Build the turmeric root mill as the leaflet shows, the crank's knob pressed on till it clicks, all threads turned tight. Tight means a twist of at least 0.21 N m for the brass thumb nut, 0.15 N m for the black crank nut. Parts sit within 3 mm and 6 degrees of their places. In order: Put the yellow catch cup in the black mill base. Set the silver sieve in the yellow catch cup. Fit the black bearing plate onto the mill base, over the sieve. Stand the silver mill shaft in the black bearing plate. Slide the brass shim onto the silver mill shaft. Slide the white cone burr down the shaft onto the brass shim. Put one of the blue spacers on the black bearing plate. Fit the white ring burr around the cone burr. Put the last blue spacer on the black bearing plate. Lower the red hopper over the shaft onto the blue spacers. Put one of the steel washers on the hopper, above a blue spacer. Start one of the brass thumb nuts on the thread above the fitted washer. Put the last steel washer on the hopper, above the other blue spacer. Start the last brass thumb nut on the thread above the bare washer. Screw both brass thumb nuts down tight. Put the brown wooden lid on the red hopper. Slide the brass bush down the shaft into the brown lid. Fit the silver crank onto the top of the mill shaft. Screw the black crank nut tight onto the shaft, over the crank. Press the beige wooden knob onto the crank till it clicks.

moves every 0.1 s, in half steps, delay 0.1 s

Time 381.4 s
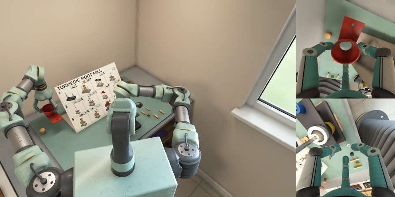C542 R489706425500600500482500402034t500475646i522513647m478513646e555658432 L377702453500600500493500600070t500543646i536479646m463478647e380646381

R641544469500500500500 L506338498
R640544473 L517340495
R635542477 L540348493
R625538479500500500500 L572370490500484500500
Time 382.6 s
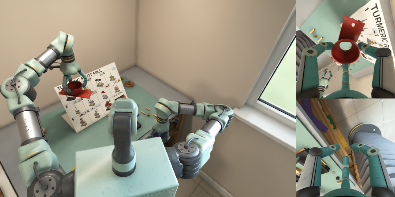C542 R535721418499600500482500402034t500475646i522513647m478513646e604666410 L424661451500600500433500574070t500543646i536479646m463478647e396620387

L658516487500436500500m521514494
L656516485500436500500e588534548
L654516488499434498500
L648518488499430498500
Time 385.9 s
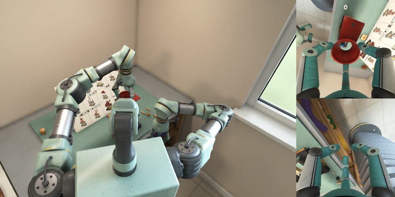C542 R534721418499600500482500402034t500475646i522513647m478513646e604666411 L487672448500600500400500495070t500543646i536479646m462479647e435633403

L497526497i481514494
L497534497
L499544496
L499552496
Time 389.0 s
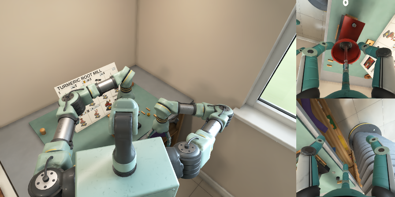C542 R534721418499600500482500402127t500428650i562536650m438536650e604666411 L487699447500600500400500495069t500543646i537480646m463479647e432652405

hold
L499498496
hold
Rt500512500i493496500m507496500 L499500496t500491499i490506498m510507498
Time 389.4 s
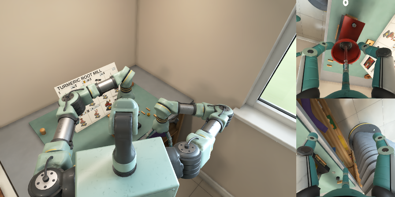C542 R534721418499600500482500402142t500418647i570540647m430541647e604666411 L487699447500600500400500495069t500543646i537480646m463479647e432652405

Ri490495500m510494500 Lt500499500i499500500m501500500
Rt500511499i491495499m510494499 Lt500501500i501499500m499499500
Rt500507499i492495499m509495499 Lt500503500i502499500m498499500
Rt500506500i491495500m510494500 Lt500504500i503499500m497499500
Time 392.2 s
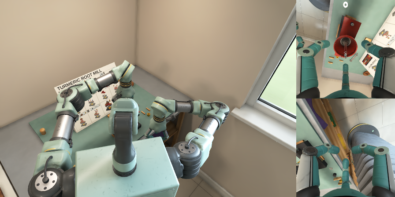C542 R530718416499600500495500400034t500475632i522512633m479512633e599665415 L486689447500600500400500494090t500553647i546474646m454474647e431645405

R466496489500406500500 L392528426e377548474
R461496488500404500500 L387554422
R458496485500406500500 L387566422
R456498483500406500500 L391568423
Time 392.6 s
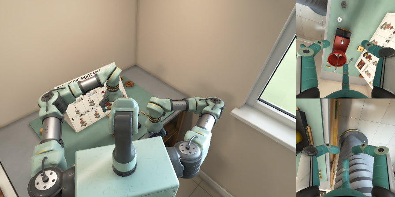C542 R524717415500600499547500412034t500475632i522512633m479512633e594661419 L470691435500600501400500495090t500553647i546474646m454474647e411650400

R454498484500404500500 L391568423
R452498484501404502500 L391568423
R453500486501404502500 L389566423
R454502484501406502500 L391566423
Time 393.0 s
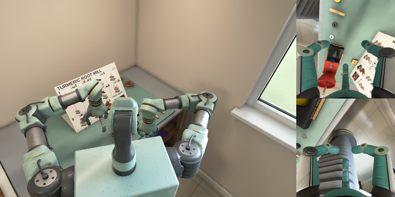C542 R516717412500600499588500452034t500475632i522512633m479512633e585657424 L451703422500600501400500495090t500553647i546474646m454474647e390660389

R456504485502404499500 L394564424
R456508485502404499500 L401560430
R454512486500404500500 L414552439
R444522485500406500500 L435540454
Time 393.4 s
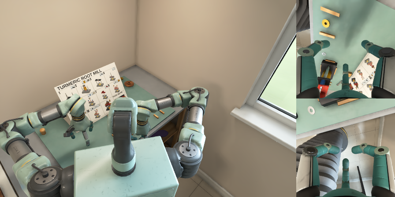C542 R508718410500600500600500509034t500475632i522512633m479512633e575654428 L432715409501600500400501494090t500553647i546474646m454474647e373668372

R431536482500406500500 L455526467
R422548482500404500500e406518520 L474514480
R424556488501404502500
R425554500501412502500
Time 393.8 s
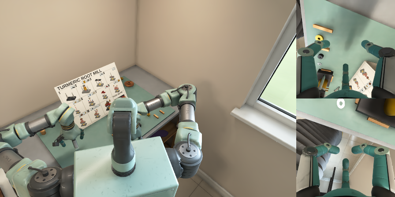C542 R497724407501600500578500562034t500475632i522512633m479512633e561653431 L422721402500600500400500495090t500553647i546474646m454474647e366671361

R421548516501424502500 L502496499
R418536533500446500500
R419524545500468500500
R432512546
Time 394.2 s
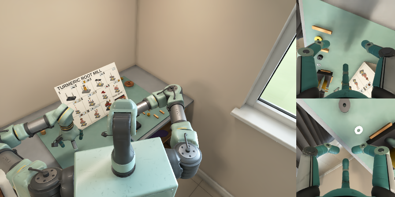C542 R482734409501600500540500591034t500475632i522512633m479512633e546656432 L422722402500600500400500495090t500553647i546474646m454474647e366672360

R451504539501496502500
R472500525
hold
R499496502
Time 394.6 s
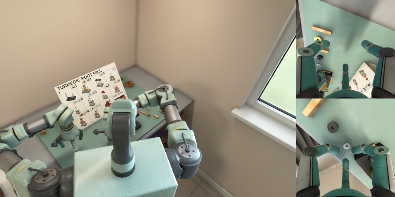C542 R472736416501600499535500594034t500475632i522512633m479512633e537657432 L422722402500600500400500495090t500553647i546474646m454474647e366672360

hold
hold
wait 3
R506498498 L506496498
L506496500
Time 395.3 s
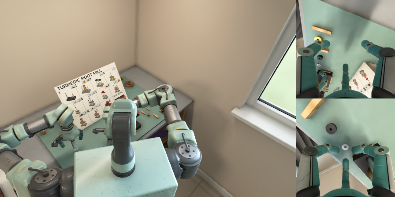C542 R471735417500600500535500594034t500475632i522512633m479512633e537657432 L422722402500600500400500495090t500553647i546474646m454474647e366672360

hold
R504498499
hold
hold
R504510499
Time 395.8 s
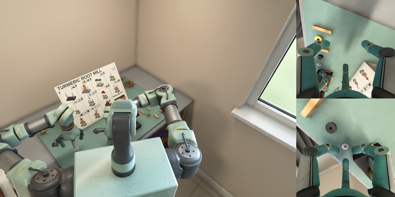C542 R472735417500600500535500594034t500475632i522512633m479512633e538657432 L422722402500600500400500495090t500553647i546474646m454474647e366672361

R504524499
R504538499
R501542498502498499500
R501536498
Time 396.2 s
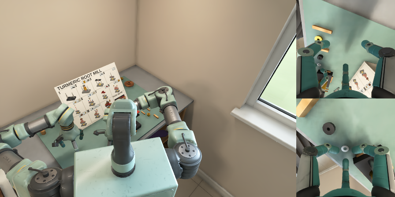C542 R472740417500600500535500594034t500475632i522512633m479512633e538659432 L422722402500600500400500495090t500553647i546474646m454474647e366672361

R501524498
hold
hold
hold
Rt500505500i496498500m504497500 Lt500492500i492504500m507504500
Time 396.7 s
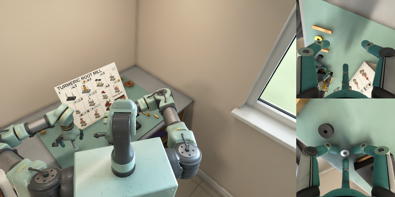C542 R472744417500600501534499594034t500475632i522512632m479513632e537662431 L422721402500600500400500495090t500553647i546474646m454474647e366672361

Lt500488500i489506500m510506500
Ri496498500 Lt500488500i490506500m510506500
Rt500503500i496498500m504498500 Lt500488500i490506500m510506500
Ri496498500m504498500 Lt500488500i490506500m511506500
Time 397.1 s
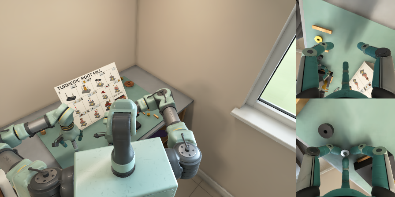C542 R472744417500600501534499594025t500480632i518510632m482510632e537662431 L422722402500600500400500495067t500541647i536479646m464479647e366672361

Rt500503500i496498500m504498500 Lt500488500i490506500m511506500
Rt500503500i496498500m504498500 Lt500495500i491506500m510505500
Rt500504500i496498500m504498500 Lt500495500i496503500m505503500
Ri496498500m504498500 Lt500499500i499501500m501501500
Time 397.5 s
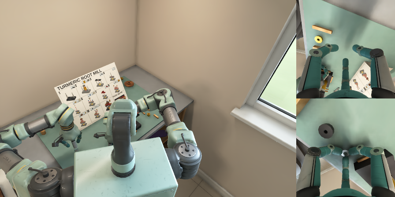C542 R472744417500600500534499594017t500483632i514508632m486508632e537662431 L422722402500600500400500495041t500529647i524486647m476486647e366672361

Rt500499500i500499500m501500500 Lt500495498i496502498m504503498
Rt500501499i497498498m503498498 Lt500498500i498501500m501501500
Rt500503498i494497496m506497496 Lt500497499i496502499m504502499
R503496497 L505492495t500495499i494503498m507504498
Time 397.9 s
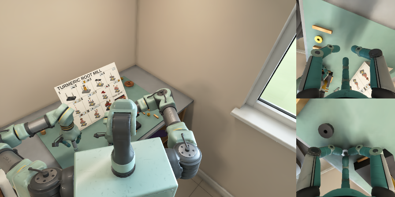C542 R472744417500600501534499594016t500483632i514508632m487507633e537662431 L422722402500600500400500495034t500525646i522488646m478488646e366672361

R503486497i495497497 L508482485t500501501i500500501m499499501
R504468499 L518478468500508500500t500502501m497498501
R502450499 L530480444500520500500i503498502
R502428501 L548500428501538502500
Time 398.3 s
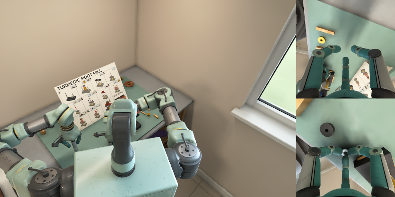C542 R472741417500600500534499594015t500483632i513508632m487507632e537661431 L424719399500600500400500497033t500525647i521488646m479488646e366671361

R503406503 L569524429501554502500
R505384511500504500500 L582544446498562501500
R508370521498508501500 L583552469498562501500
R511368539498522501500e531422498 L568546485498552501500
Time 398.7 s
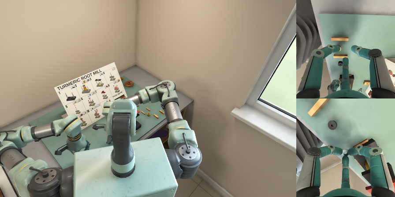C542 R472725418500600501535499594015t500483632i513508632m487507632e538650432 L435724388500600500404500528035t500525647i521488647m478487647e369673365

R514378558498544501500e530436496 L551536496500540500500
R517402568500558500500 L531522498500524500500
R516430564500560500500
R513458553500544500500
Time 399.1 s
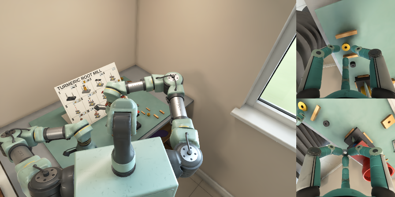C542 R474705428500600500558500582015t500483632i513508632m487507632e544638432 L444730387499600500413500549035t500525647i521488647m478487647e376677372

R511478539501526502500 L501498498
R507490525
hold
R503496503
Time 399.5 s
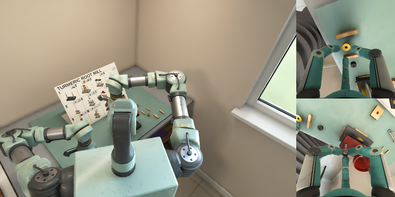C542 R476701435499600500570501571015t500483632i513508632m487507632e546635431 L444731387499600500413500550035t500525647i521488647m478487647e377678372

hold
hold
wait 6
R499508498
R497520497499500498500
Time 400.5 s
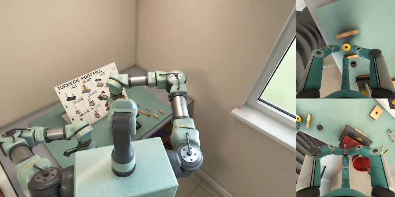C542 R476701436499600500570501572015t500483632i513508632m487507632e546635431 L444731387499600500413500550035t500525647i521488647m478487647e377678372

R497526497
R498522499
R499518498
R501514498
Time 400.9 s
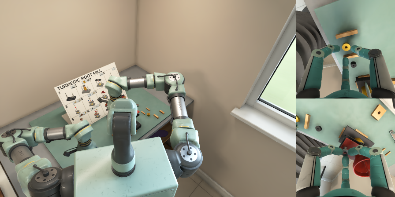C542 R475705436500600500570500572015t500483632i513508632m487507632e545637431 L444731387499600500413500550035t500525647i521488647m478487647e377678372

R503508497
hold
Rt500504498i495496497m504497498
R501504498
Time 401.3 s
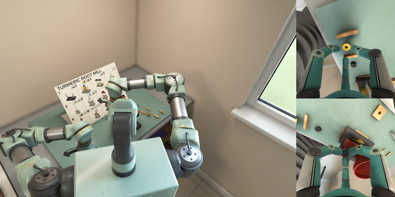C542 R475706435500600500570500572015t500483632i514508633m487507632e545638432 L444730387499600500413500550035t500525647i521488647m478487647e377678372

hold
hold
R501498498
R501492498t500504497i494497496m503499500
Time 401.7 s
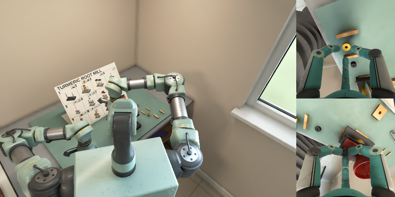C542 R475706435500600500570500572015t500483633i514507633m488507631e545638432 L444730387499600500413500550035t500525647i521488647m478487647e377678372

R502488499
R501486498
R501488498
Rm504498498
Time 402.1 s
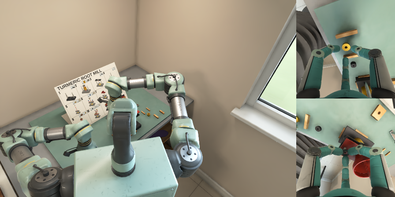C542 R475705436500600500570500572015t500483632i514507633m487507633e545638432 L444731387499600500413500550035t500525647i521488647m478487647e377678372

hold
hold
R502502499
R504506499
R504508499
